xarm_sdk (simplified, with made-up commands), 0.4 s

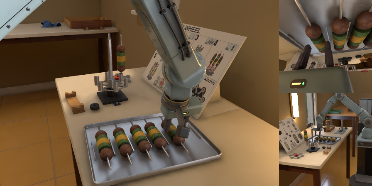R 157 -531 46, 24 -3 -97, 9 100 0, 40. Base. Camera -280 -243 390, 83 -37 -42, -41 -91 1
arm.set_servo_cartesian([157.2, -530.9, 45.5, -179.7, 14.2, 174.7])
arm.set_gripper_position(477)
base.move(0.0, 0.0, 0.0)

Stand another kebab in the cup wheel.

arm.set_servo_cartesian([162.4, -531.9, 26.1, -179.7, 14.2, 174.7])
base.move(-0.1, 0.0, 0.0)
